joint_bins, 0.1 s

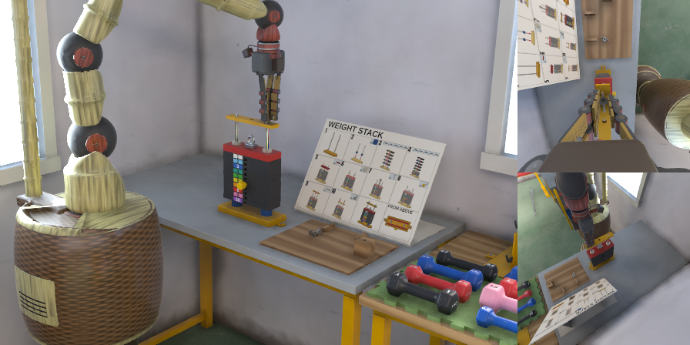R joints 30 -5 26 90 0 69 63, 465 -252 1048, 0 -1 -100, -100 5 0, 15. Torso joints 91. Base. Camera -1257 -1561 1562, 75 58 -30, 62 -79 1

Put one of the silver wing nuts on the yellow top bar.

129 128 128 128 129 128 127 97 128 128 128 128
